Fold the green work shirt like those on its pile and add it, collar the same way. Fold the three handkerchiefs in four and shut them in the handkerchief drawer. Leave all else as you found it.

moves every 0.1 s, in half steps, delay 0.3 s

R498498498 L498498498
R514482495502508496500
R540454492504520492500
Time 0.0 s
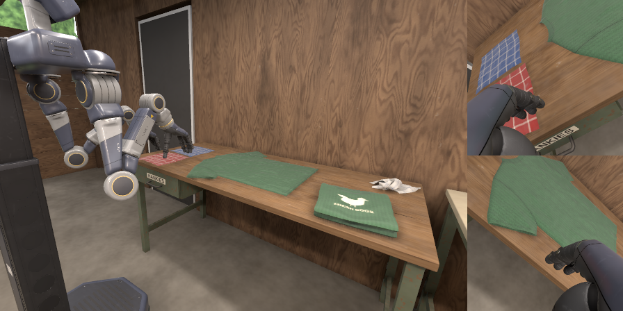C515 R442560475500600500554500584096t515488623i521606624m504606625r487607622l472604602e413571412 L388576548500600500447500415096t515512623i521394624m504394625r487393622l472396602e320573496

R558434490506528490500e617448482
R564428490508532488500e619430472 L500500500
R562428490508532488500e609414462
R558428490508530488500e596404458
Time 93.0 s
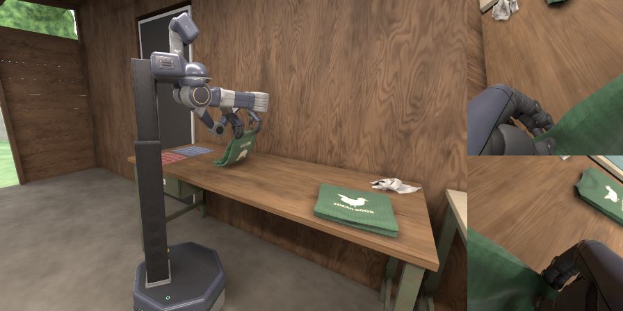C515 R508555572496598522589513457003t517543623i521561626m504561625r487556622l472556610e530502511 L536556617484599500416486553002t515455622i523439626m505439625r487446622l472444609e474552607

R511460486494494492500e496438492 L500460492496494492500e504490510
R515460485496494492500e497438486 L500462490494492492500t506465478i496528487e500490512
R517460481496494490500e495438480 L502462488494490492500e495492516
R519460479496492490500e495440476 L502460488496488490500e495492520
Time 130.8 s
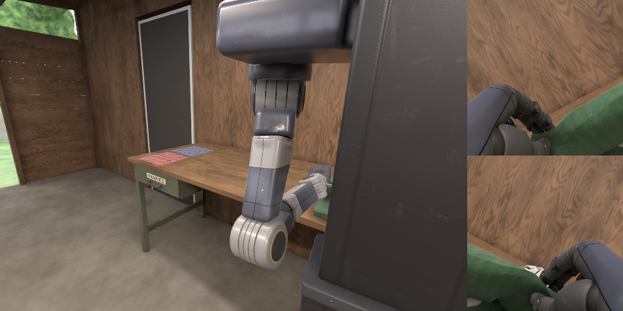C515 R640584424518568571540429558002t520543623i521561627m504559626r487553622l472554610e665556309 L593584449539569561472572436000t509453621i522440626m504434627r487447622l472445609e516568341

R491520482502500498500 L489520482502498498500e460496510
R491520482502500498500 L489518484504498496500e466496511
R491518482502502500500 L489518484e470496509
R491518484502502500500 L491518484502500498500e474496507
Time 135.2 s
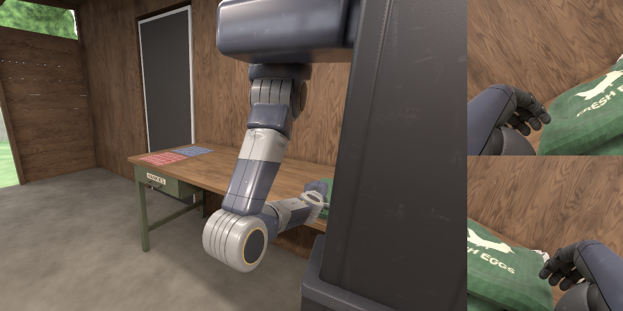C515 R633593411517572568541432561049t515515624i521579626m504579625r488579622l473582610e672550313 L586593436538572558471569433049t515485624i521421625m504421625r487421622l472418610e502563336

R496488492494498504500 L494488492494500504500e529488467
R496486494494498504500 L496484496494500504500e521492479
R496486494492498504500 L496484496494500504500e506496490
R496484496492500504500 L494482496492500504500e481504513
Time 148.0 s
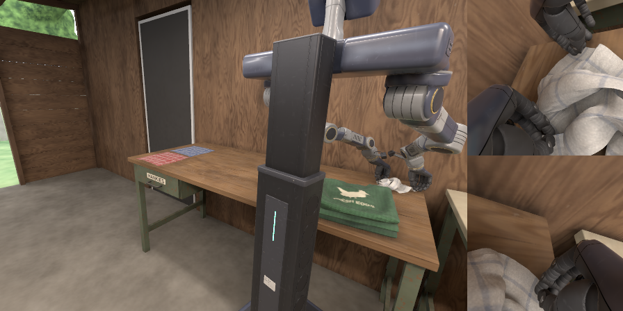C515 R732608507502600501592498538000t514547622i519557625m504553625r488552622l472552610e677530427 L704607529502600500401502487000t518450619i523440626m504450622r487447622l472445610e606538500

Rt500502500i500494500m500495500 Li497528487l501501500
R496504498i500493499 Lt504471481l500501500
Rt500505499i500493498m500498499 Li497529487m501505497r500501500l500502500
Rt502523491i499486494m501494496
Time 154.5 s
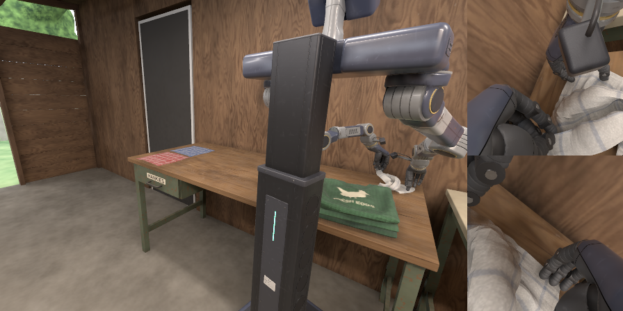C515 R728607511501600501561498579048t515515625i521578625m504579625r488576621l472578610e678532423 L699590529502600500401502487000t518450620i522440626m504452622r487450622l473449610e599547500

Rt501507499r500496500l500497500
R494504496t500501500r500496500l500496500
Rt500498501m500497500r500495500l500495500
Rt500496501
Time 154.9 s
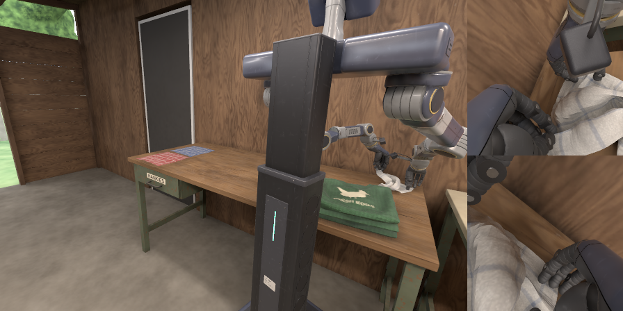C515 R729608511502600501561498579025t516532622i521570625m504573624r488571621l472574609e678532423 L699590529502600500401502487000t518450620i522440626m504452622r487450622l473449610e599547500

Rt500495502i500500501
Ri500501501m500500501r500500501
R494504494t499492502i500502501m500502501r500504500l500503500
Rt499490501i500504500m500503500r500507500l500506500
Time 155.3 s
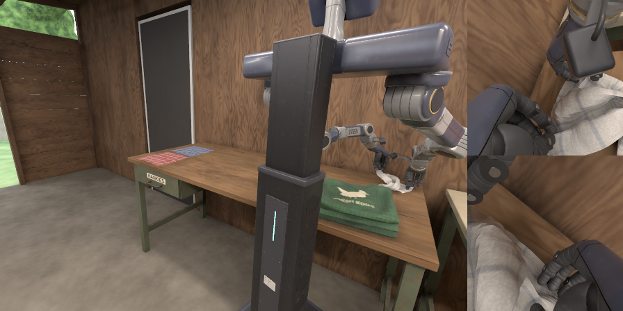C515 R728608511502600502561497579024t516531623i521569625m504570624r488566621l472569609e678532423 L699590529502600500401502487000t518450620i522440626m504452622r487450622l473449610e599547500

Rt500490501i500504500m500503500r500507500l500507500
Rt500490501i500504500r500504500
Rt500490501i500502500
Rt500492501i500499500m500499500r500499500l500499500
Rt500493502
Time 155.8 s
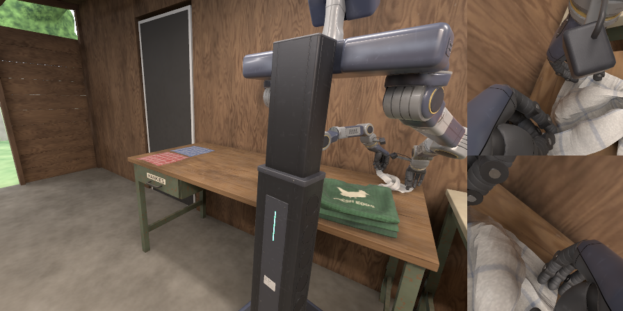C515 R728608511502600502561498579033t515525623i521573625m504574625r488574622l472576609e679532422 L699590529502600500401502487000t518450620i522440626m504452622r487450622l473449610e599547500

R494506494t500501501i500498500r500495500l500495500
Rt501509499i500496499m500498500
R496506494t502516496i500492498m500496499r500496500l500496500
R496506494t502520495i500490498m500495499r500497500l500497500
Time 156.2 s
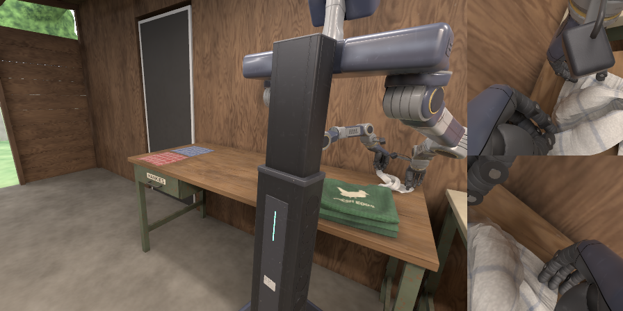C515 R728608511501600502561498579036t515522624i521573625m504573625r488573622l472575609e679532422 L699590529502600500401502487000t518450620i522440626m504452622r487450622l473449610e599547500

Rt501513497m500496499r500497500l500497500
Rt500502500i500498500r500497500l501497500
Rt499496502m500498501r500496500l501496500
Rt499493503i500502501
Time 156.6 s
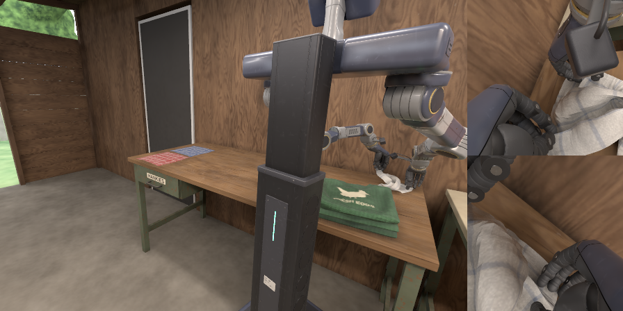C515 R728608510501600502561498579011t517539620i521564623m504568624r488568622l472570609e679532422 L699590529502600500401502487000t518450620i522440626m504452622r487450622l473449610e599547500

Rt499494502m500500501l500498500
R494502496t500494502i500502501r500501500l500501500
Rt499491502i500504501m500502501r500504500l500504500
Rt499489502i500504501m500502501r500505500l500505500
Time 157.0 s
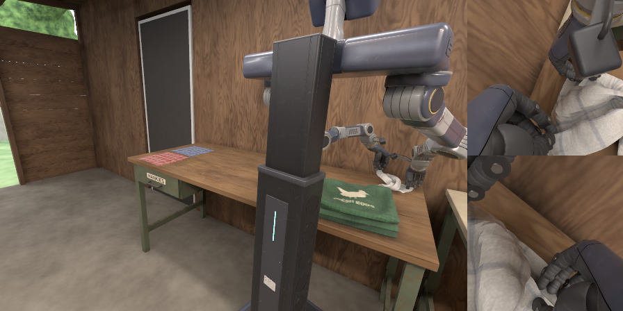C515 R728608510502600502561497579013t516536622i521564624m504566624r488563622l473565609e679532421 L699590529502600500401502487000t518450620i522440626m504452622r487450622l473449610e599547500

Rt499489502i500504501m500502501r500504500l500504500
Rt500490502i500503501m500502501
Ri500500501m500500501r500499500l500499500
R494506494i500499500
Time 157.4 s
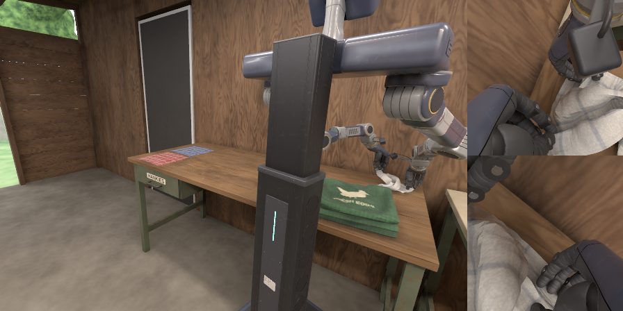C515 R728608510502600502561498579022t515531623i521567625m504568625r488568622l473570609e679532421 L699590529502600500401502487000t518450620i522440626m504452622r487450622l473449610e599547500

Rt500498501i500497500m500497500r500497500l500497500
R494506494t501507499i500494499m500497499r500494500l500494500
R494506494t501515496i500491497m500495498r500494500
R494506494t502518495i500490497m500495498r500495500l500495500
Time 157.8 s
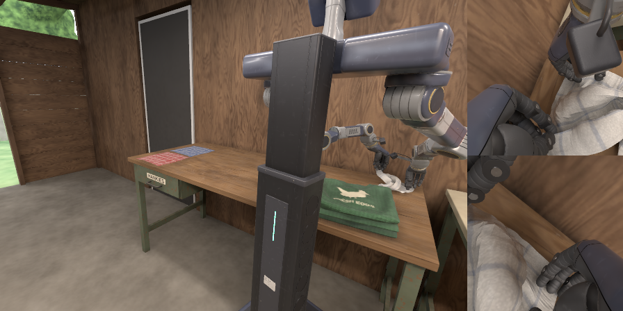C515 R728608510502600502561498579023t515528624i521566626m504566626r488566622l473568610e679532421 L699590529502600500401502487000t518450620i522440626m504452622r487450622l473449610e599547500

Rt501510497i500495498m500497499
Rt500500501i500500501r500498500l500498500
Rt499496502i500501501m500500501r500498500l500498500
Rt499495502i500502501
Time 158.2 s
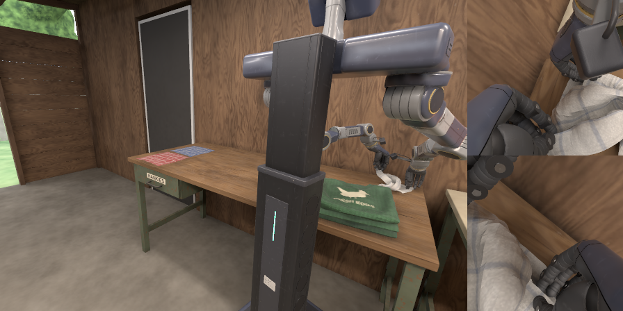C515 R728608510502600502561498579002t516542621i521558623m504562623r488560622l472562610e679532421 L699590529502600500401502487000t518450620i522440626m504452622r487450622l473449610e599547500

Rt499496501i500502501r500498500l500498500
Rt500495501i500503501r500501500l500501500
Rt499493502i500504501m500502501r500503500l500503500
R494502494t500499501i500502501m500501501r500499500l500500499
Rt500504500i500499500m501500500r500498500l500498500
Rt501509497i500495498m500498499
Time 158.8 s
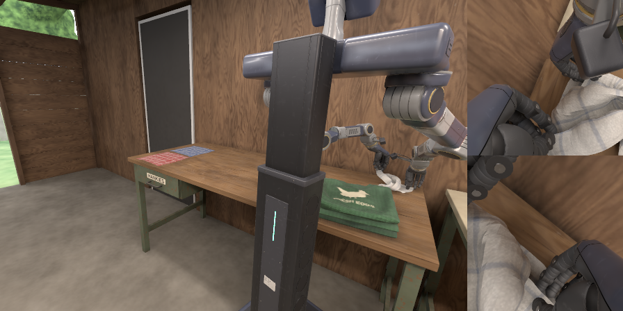C515 R727608510502600502561498579008t515537622i521559624m504562624r488560622l472561610e679532420 L699590529502600500401502487000t518450620i522440626m504452622r487450622l473449610e599547500

Rt501507498i500496499r500499500
Rt500501500i500499500m500499500l500499500
Rt500499501
Rt500498501i500501501m500500501r500499500
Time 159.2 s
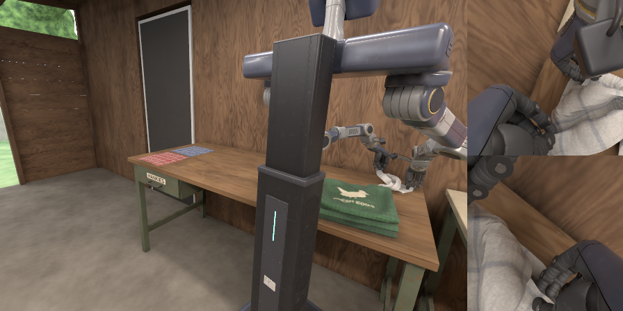C515 R727608510502600502561498579003t516542622i521558624m504561624r488558622l472560610e679532420 L699590529502600500401502487000t518450620i522440626m504452622r487450622l473449610e599547500

Rt500497501l500499500
Rt500498500r500499500
Rt500504499i500498500m500498500r500499500l500499500
Rt501511496i500494498m500496499
Rt502520491i499489496m500494498
Rt504529484i499483492m501491496r500499500l501499500
Rt505533480i499480491m501490496
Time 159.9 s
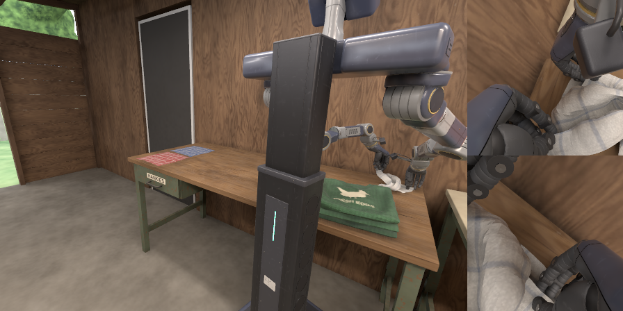C515 R727608510502600502561497579002t516541622i521557625m504560625r488556622l472558609e679532420 L699590529502600500401502487000t518450620i522440626m504452622r487450622l473449610e599547500

Rt505534479i499480490r500499500l500499500
Ri499479490m500489495r500499500l500499500
Rt506534478i501478490r500498500l500498500
hold
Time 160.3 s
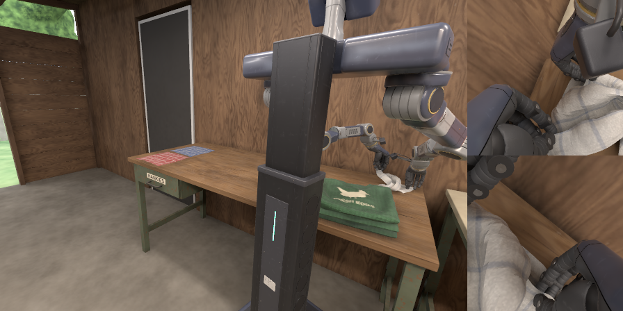C515 R727608510502600502561498579000t515544622i519557624m504558624r488555622l473557609e679532420 L699590529502600500401502487000t518450620i522440626m504452622r487450622l473449610e599547500

Rt504534478
Ri500477489m501489495
Rt506534478
R496502496
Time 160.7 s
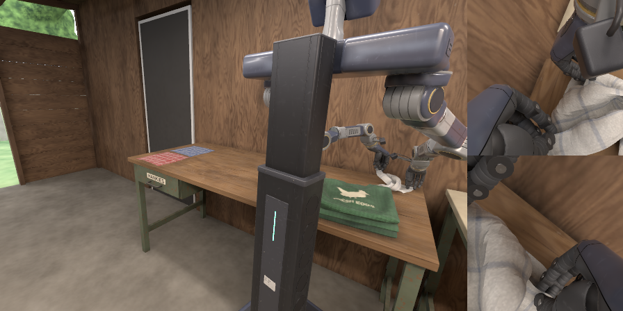C515 R727608510502600502561498579000t515544622i519557625m503558624r488553622l473555609e679532420 L699590529502600500401502487000t518450620i522440626m504452622r487450622l473449610e599547500

R494490494 L490496502500498500500
R494476494 L484492503500496500500
R494466494 L480490503500496500500
R494464494t505534478 L480490501500496500500
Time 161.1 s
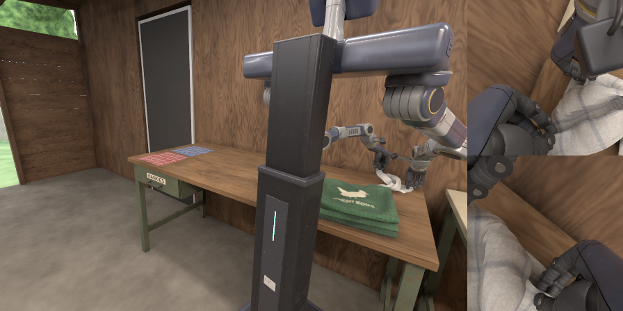C515 R727607509501600501561498579000t516545622i521557625m503557624r488553622l473555609e680532419 L698589529502600500401502486000t518450620i522440626m504452622r487450622l473449610e599547500

R494462494 L480492503500494500500
R496464494r500499500l500499500e510480492 L480492503
R496466496 L482492503500496500500
R494466496 L482492503500494500500
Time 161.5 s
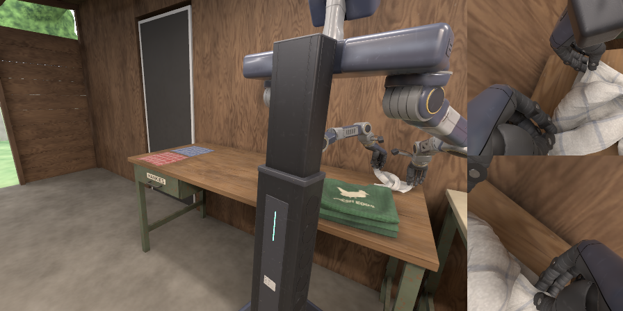C515 R727600508502600501561498579000t517545621i521557625m503557624r488553622l473555609e682530415 L695588530502600500401502483000t518449620i522440626m504452622r487450622l473449610e596551499

R494466494m501490496 L480492503
R496468494 L482490503500496500500
R496480498t505534478i498476489 L488494502
hold
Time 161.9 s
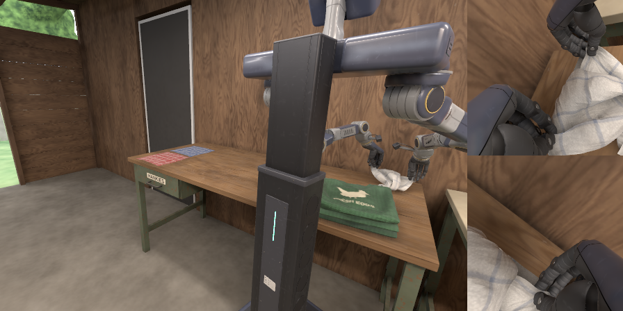C515 R726592507502600501561498579000t517546621i521558625m503555624r488552622l472554609e685526412 L691586531502600501402502480000t518449620i522439627m504452622r487450622l473449610e594553499

R498498498i498475489m501492496r500499500l500499500
Rt504533479i496474488
hold
hold
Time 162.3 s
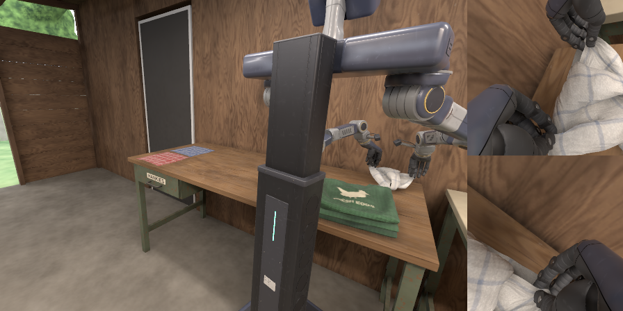C515 R726591507501600501561498579000t517548621i523559626m503553623r488552622l472554609e685525411 L690586531502600500402502478000t518449620i522439627m504452622r487450622l473449610e593553499

R490476496502500498500 L492478500502502498500
R482452491m501492496 L486460501
R480442489504502496500t504532478e513476476 L482454501504504498500
R480444489e511476476 L482454501504504496500
R480444489502500498500e509480480 L482454501502504496500
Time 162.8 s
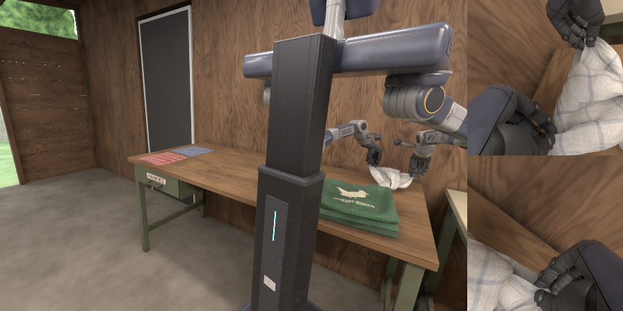C515 R725587506502600502561497579000t517548621i523559626m503553623r488551622l472553609e686523408 L689583531503600501402503479000t518449620i522439627m504452622r487450622l473449610e592554499

R480444491504500498500e509478480 L484454503502504498500
R480444491504502496500 L484452503504504498500
R480446489 L484452501504504496500
R480444489502500498500 L484454501i497530486r500501500
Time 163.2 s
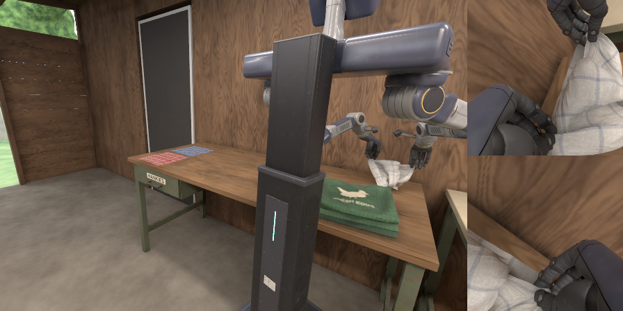C515 R721575504504600505561494579000t517548621i523559626m503551623r488551622l472553609e689518402 L686573532505600504402506482000t518449620i522439627m504452622r487450622l473449610e592554500

R478446489504500496500 L482454501504502498500
R472448491504500496500e505478486 L474452501504504496500
R464450493504502496500e504476490 L466452501504506496500
R460450495504502496500e502480490 L464452501504504496500
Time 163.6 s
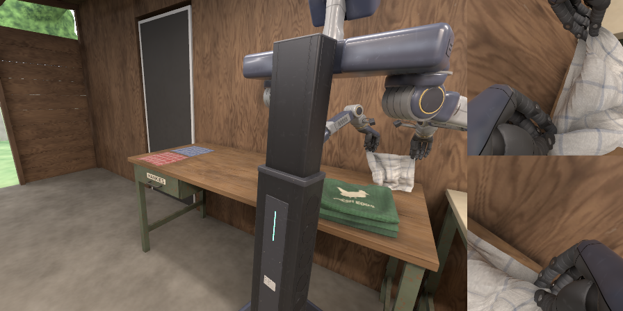C515 R718563502507600507562490578000t517548621i523559626m503551623r488551622l472553609e690514398 L683563532507600506401508485000t517449620i522439627m504452622r487450622l473449610e592553502

R460450495504500494500e502482494 L464452501504504496500
R462450493504500494500e502482498 L464452501504504494500
R460452493504502496500e502482498 L464452501504504494500
R460450493504502496500e502476500 L464450501504504496500
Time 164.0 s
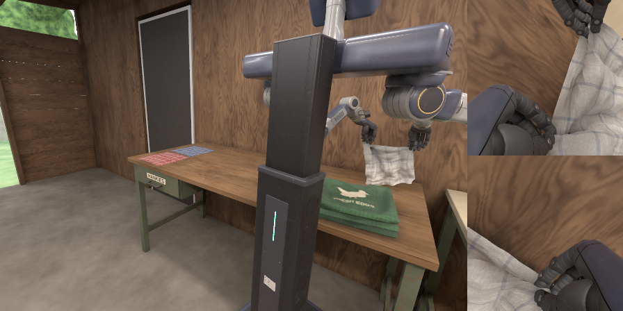C515 R710551500511599511562484577000t517548621i523559626m503551623r488551622l472553609e691509395 L675551533511599510401512489000t517449620i521439627m504452622r487451622l473449610e591553503

R460452493502500496500e502474500 L464450501504504496500
R462452495504500494500 L466450499504504496500
R462452495504502494500 L466450499504506496500
R460452493504502496500 L464452501504506496500
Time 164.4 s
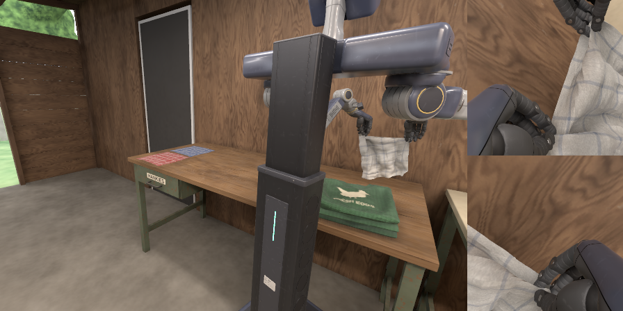C515 R703541499514598514562480576000t517548621i523559626m503551623r488551622l472553609e691504394 L669541533515598513402516492000t517449620i521439627m504452622r487451622l473449610e590553505

R460450493504500496500 L464452501504504496500
R460450493504500496500e500472506 L464450501504504496500
R464454495502502494500e500468510 L466454501504504496500
R476472497 L478472499
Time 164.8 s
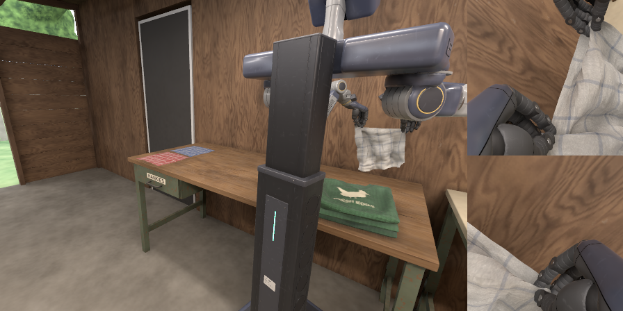C515 R695531498518597517562476574000t517548621i523559626m503551623r488551622l472553609e691500394 L662531533519597515402519496000t517449620i521439627m504452622r487451622l473449610e591550508

R490492498500500500500
hold
hold
hold
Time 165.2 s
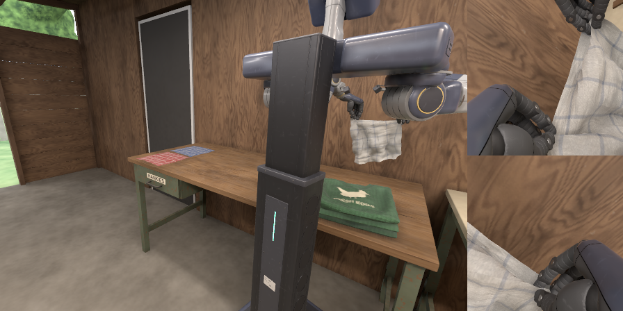C515 R689523497521596518562473574000t517548621i523559626m503551623r488551622l472553609e691495396 L656523534521596517402522499000t517449620i521439627m504452622r487451622l473449610e592547511

hold
hold
hold
hold
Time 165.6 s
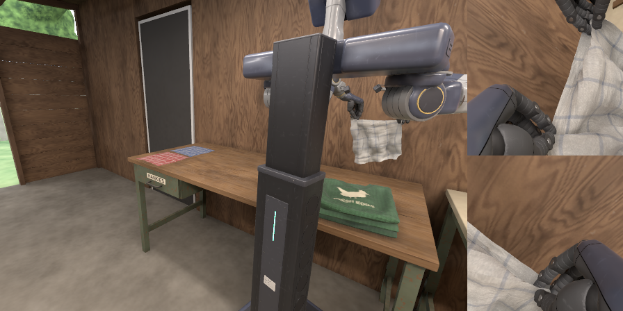C515 R689523497520596518562473574000t517548621i523559626m503551623r488551622l472553609e691495396 L657523533521596517402521499000t517449620i521439627m504452622r487451622l473449610e592547511

hold
hold
hold
B499502500
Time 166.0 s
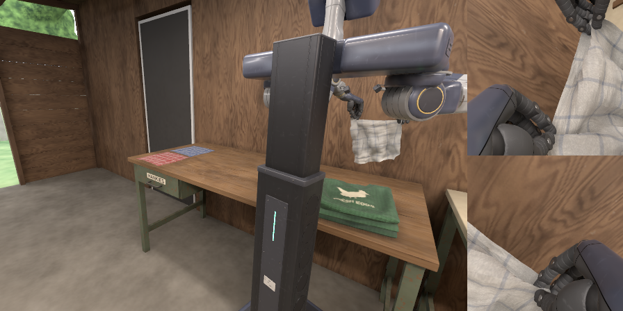C515 R689523497520596518562473574000t517548621i523559626m503551623r488551622l472553609e691495396 L657523533521596517402521499000t517449620i521439627m504452622r487451622l473449610e592547511

B498506501
B496512502
L494498502500500498500 B494519503
L492498504 B492525504
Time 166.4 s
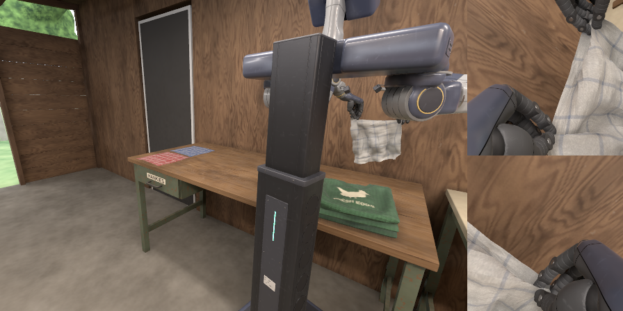C515 R688524497520596519562473574000t517548621i523559626m503551623r488551622l472553609e690495396 L656523534521596517402521499000t517449620i521439627m504452622r487451622l473449610e591547511

B490530505
B489536506
B487541507
B485545507
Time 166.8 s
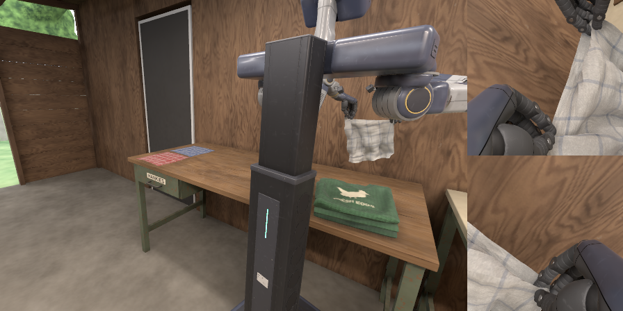C515 R678523505520596519561473574000t517548621i523559626m503551623r488551622l472553609e681495403 L645523541521596518402522498000t517449620i521439627m504452622r487451622l473449610e580548517

B483549508
L494498500 B482554509
B481558509
B480561509
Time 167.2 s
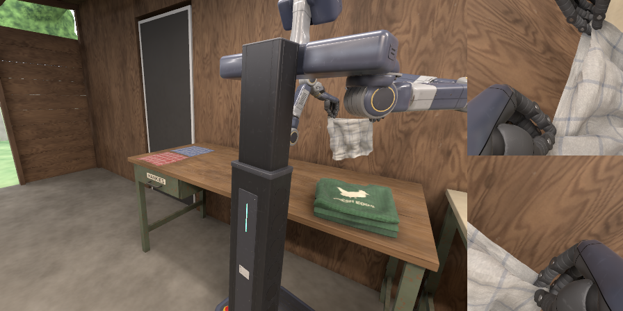C515 R658523518520596519559473576000t517548621i523559626m503551623r488551622l472553609e663495416 L625523553520596518402522495000t517449620i521439627m504452622r487451622l473449610e560548528

B479563510
B479565511
B478566511
B478567511
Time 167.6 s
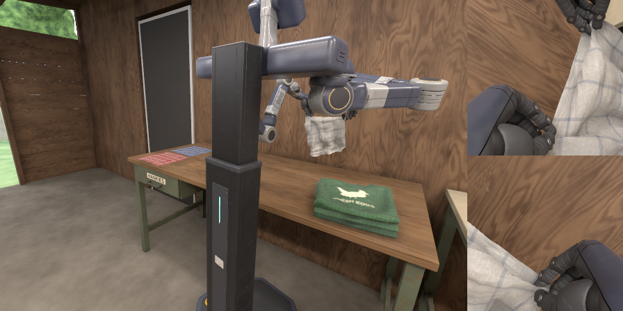C515 R634523532519596520557473577000t517548621i523559626m503551623r488551622l472553609e639495433 L600523566520596518403522493000t517449620i521439627m504452622r487451622l473449610e533548541

B477568511
B477568511
B478568511
B479567511
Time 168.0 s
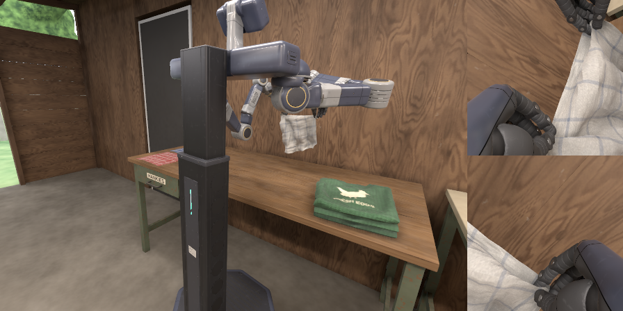C515 R603523550519596520555473579000t517548621i523559626m503551623r488551622l472553609e611495451 L568523583520596519403522490000t517449620i521439627m504452622r487451622l473449610e501548556

B479565510
B479562510
B480559510
B481556509
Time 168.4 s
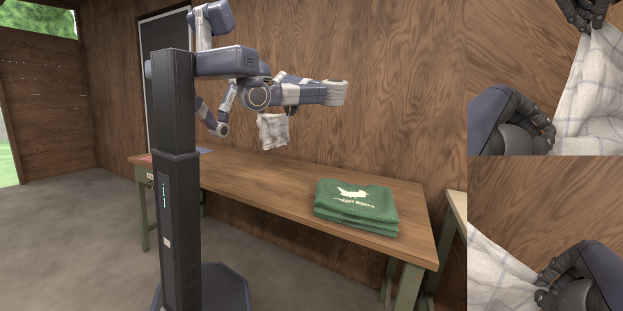C515 R572523567518596521552473581000t517548621i523559626m503551623r488551622l472553609e583495468 L535523599519596520403522486000t517449620i521439627m504452622r487451622l473449610e470548569

B483552508
B484548508
B486544508
B487539506
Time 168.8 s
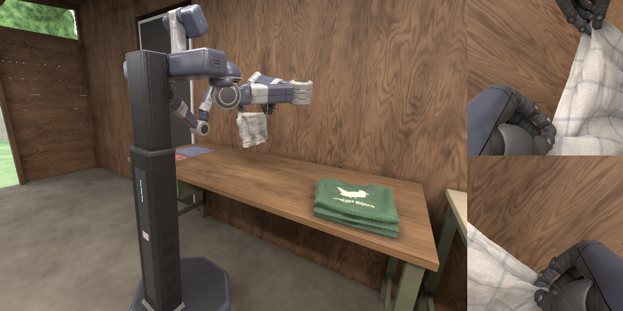C515 R540523582517596521549473583000t517548621i523559626m503551623r488551622l472553609e559495482 L503523613518596520404522483000t517449620i521439627m504452622r487451622l473449610e443548580

B489533505
B491528504
B493522504
B495516503
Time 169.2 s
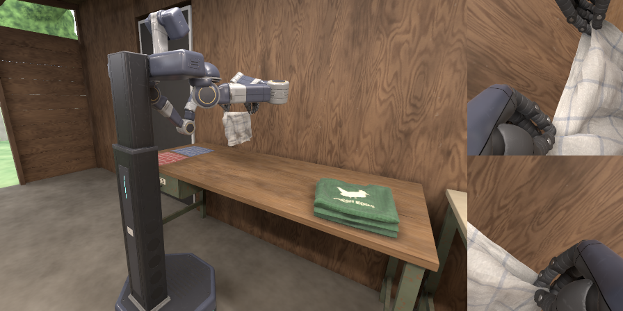C515 R523523590517596522548473583000t517548621i523559626m503551623r488551622l472553609e542495491 L485523620518596520404522482000t517449620i521439627m504452622r487451622l473449610e424548586

B497510502
B499505500
hold
hold
